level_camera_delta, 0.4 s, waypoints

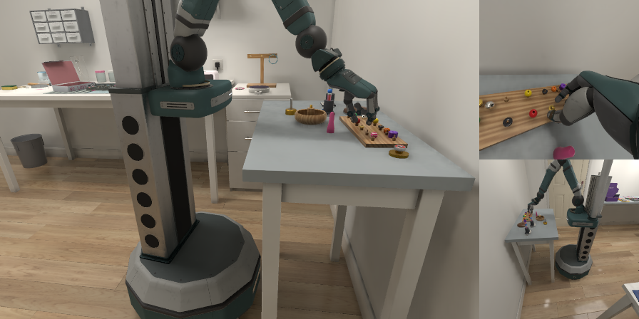R 313 193 703, 27 94 19, 62 -2 -79, 12, tips 15 28 124, 16 66 125, 6 44 74. Base. Camera 1033, -1 39 92, 100 3 0

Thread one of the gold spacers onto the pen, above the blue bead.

R504514499500499500500t500500500i500500500m500500500 B500500500
